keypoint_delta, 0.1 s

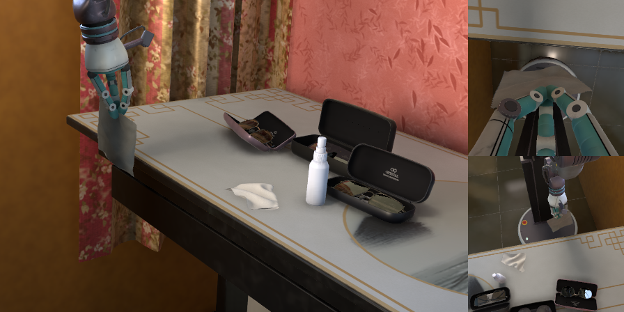R -180 348 1193, 19 97 17, 21 12 -97, 0, tips 0 -4 124, 4 2 126, -6 4 129. Camera 460, 2 34 94, 100 -6 0

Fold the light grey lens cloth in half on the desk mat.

R500500500494496526505503474t500516490i478487482m528483481
